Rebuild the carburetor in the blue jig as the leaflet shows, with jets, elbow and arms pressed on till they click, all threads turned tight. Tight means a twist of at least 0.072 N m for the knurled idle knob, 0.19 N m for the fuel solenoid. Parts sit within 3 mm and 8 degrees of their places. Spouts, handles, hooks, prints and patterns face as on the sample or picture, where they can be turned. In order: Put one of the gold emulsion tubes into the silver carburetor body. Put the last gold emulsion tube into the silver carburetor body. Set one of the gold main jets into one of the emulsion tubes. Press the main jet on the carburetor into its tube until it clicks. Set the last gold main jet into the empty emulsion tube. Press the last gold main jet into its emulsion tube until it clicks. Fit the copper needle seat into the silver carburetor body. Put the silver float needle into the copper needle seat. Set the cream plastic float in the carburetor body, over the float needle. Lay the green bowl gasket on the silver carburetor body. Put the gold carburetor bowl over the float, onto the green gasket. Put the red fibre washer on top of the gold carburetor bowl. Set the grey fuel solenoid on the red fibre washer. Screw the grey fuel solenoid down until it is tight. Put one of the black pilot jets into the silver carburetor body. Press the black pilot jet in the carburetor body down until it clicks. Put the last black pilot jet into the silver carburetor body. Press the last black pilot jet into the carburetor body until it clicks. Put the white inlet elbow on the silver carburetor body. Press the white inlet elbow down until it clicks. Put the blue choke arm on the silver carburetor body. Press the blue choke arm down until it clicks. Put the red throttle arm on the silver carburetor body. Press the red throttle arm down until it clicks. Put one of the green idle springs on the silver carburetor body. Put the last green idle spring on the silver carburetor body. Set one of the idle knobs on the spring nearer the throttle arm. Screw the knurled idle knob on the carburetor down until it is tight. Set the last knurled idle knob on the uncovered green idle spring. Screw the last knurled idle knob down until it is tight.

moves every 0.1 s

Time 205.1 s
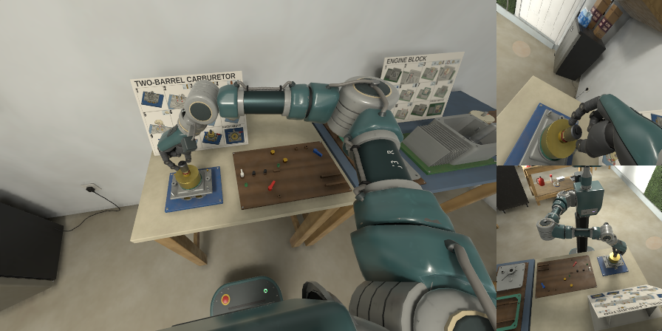C552 R451598328499600500400499499002t502535624i530558625m506545570r490542562l478541556e556547324 E490552

Rt515511498i492486495
hold
Rt514510498
Rt514512497i494485494
Rt514514495i494485493
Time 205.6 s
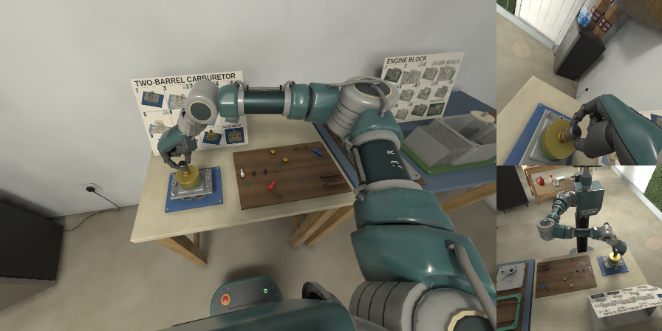C552 R451598328499600500400499499004t506533625i526560626m506545570r490542562l478541556e557547324 E490552

Ri494484493
Rt513516494
Rt512517494i496483493
Rt511518493
Rt505499500i496501500
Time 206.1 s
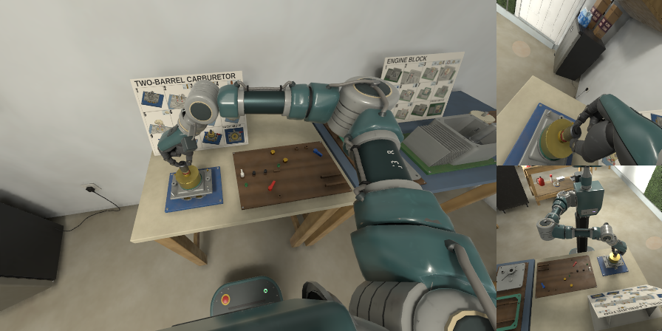C552 R451598328499600500400499499009t514530624i516563625m506545570r490542562l478541556e557547324 E490552

Rt503497500i499503500
Rt502495500i500505500
R499500498t498497500i502503500
Rt492499500i507501500
Rt487503500i512497500
